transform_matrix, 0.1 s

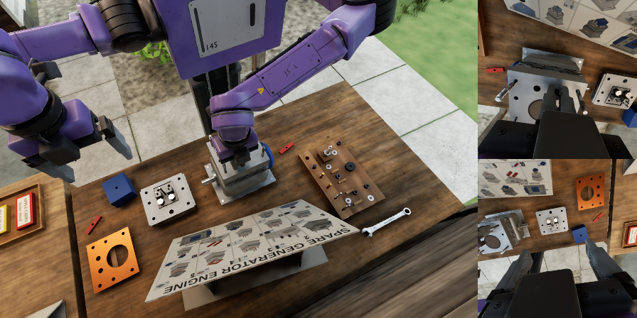R 390 -380 1177, 0 0 -100, 0 -100 0, 94. L 413 -123 987, 0 0 -100, -1 -100 0, 10. Base. Camera 673 -217 1539, -43 16 -89, 43 90 -4
right matrix: 1.000 -0.003 -0.002 0.390 -0.003 -1.000 0.000 -0.380 -0.002 0.000 -1.000 1.177; gripper: 0.094
left matrix: 1.000 -0.009 0.000 0.413 -0.009 -1.000 0.002 -0.123 0.000 -0.002 -1.000 0.987; gripper: 0.010
base: 0.000 0.000 0.000

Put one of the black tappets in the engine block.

left matrix: 1.000 -0.008 0.002 0.413 -0.008 -1.000 0.002 -0.122 0.002 -0.002 -1.000 0.979; gripper: 0.009
